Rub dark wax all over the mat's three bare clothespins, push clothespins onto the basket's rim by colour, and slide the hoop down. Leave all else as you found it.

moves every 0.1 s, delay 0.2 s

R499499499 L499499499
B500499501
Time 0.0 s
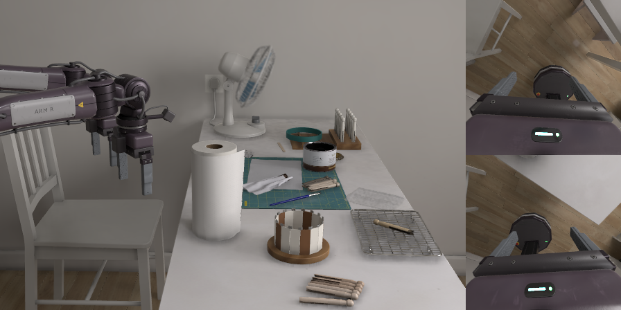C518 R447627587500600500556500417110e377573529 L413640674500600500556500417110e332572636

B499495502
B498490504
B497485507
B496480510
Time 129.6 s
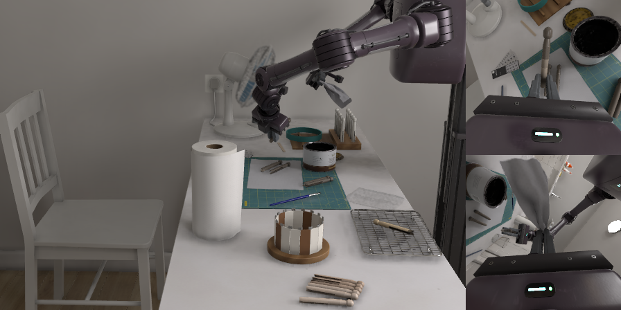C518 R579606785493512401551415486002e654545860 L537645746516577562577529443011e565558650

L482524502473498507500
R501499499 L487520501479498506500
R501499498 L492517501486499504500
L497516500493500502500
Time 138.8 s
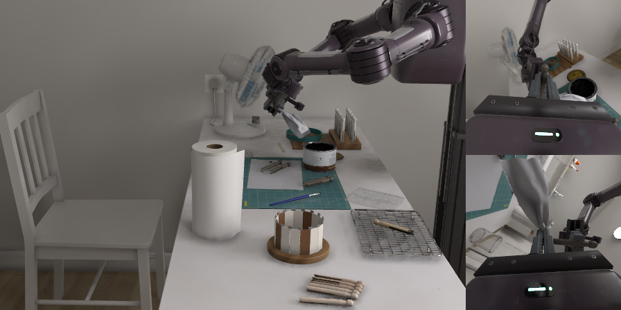C518 R540620739494511401559420488002e608573844 L547602742524533591580547462012e583562622

R505502506499502480500
R501498511498504466500
R496494515497506453500e504502502
R495492517497506446500
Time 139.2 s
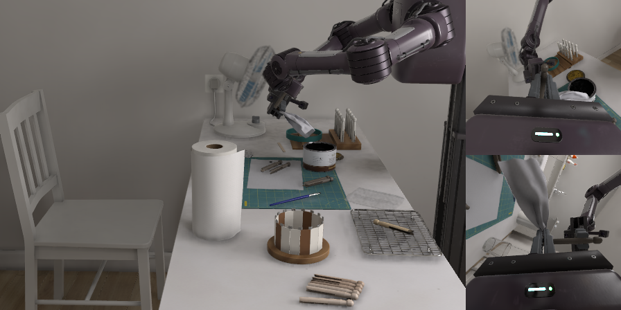C518 R542622742494511401539409487002e610574844 L547602742524533591580546462011e583561622

R495491517497506445500
R495492516497506444500
R495492514497507444500
R495492507497507444500
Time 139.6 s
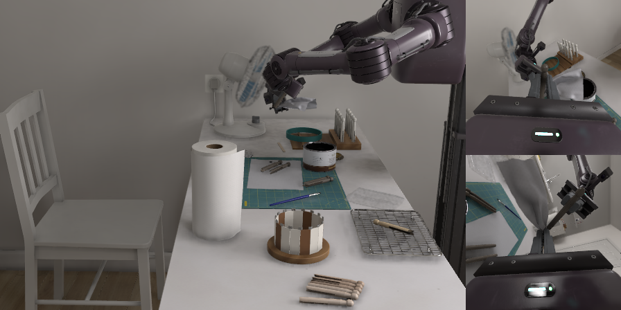C518 R539618749494511401459409492002e613575846 L547602742524533591580546462011e583561622

R495492499497506444500
R494492491497506444500
R494491486497506444500
R495491483497507444500e492512487
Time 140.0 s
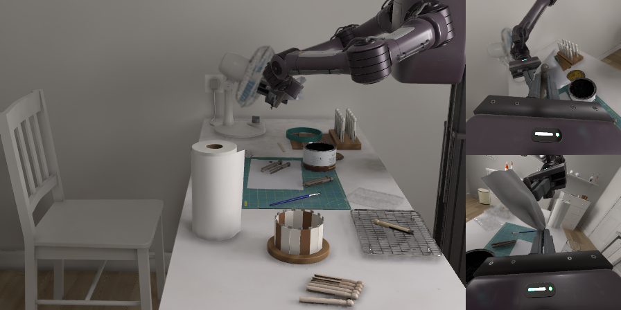C518 R536615751494512401404473503002e614579845 L547602742524533591580547462011e583561622

R495491483497507444500e492512486
R495491484496506447500e491513485
R496493486497505452500
R498495489498504466500
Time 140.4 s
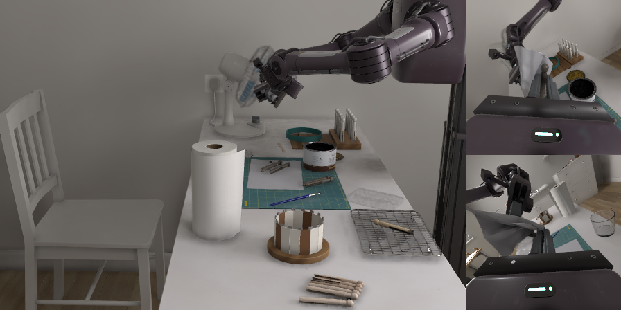C518 R534612745494512401412546511002e612584839 L547602742524533591580547462011e583561622

R501498492499503480500
R508502493500501491500
R512506494500500498500
R508506497
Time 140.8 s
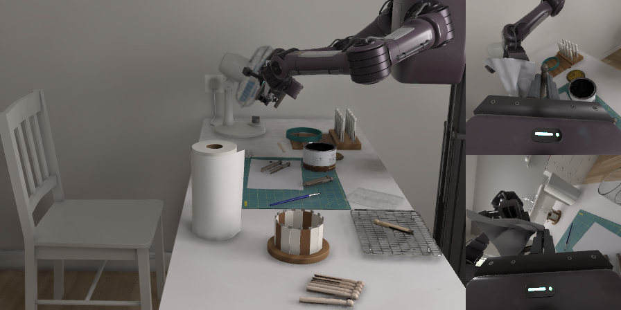C518 R533610740494512401450586513002e610589835 L547602742524533591580546462011e583561622

R503506499
R498509498
R495511498
R498506499
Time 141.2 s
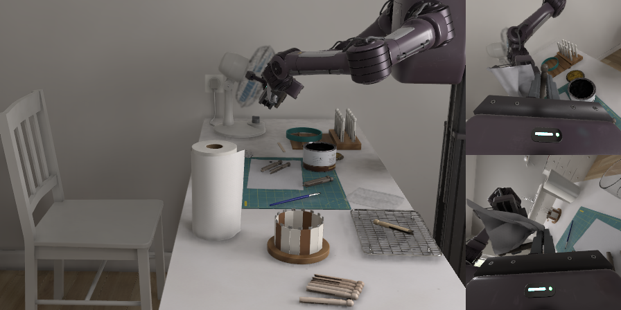C518 R535613738494511401451586513002e612591835 L548602742525533591580546462011e583561622

R503498500
R509489502
R514482503
R516479502
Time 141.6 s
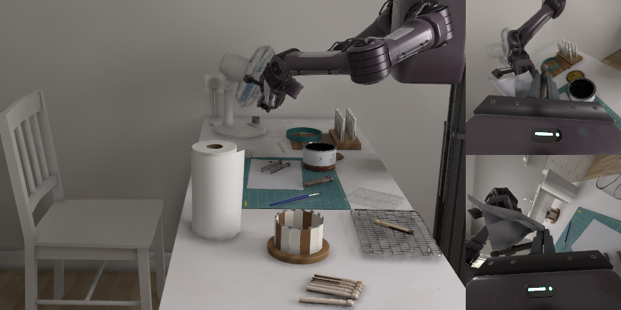C518 R534615738494512401451586513002e610591833 L547602742525533591580546462011e583562622

R515480502499501500500
R511486502496506499500
R507493502493512498500
R505497503488520497500e544517504
